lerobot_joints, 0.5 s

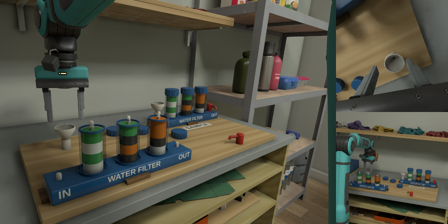R joints 0 5 100 0 75 20, 703 1 108, 0 -1 -100, 34 94 -1, 59. Camera 144 185 267, 70 -67 -25, -68 -73 5
{"j1.pos": -0.2, "j2.pos": 4.8, "j3.pos": 99.7, "j4.pos": -0.4, "j5.pos": 75.1, "j6.pos": 19.9, "grip.pos": 53}

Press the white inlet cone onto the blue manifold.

{"j1.pos": -0.3, "j2.pos": 5.7, "j3.pos": 99.5, "j4.pos": -0.2, "j5.pos": 74.5, "j6.pos": 20.3, "grip.pos": 53}
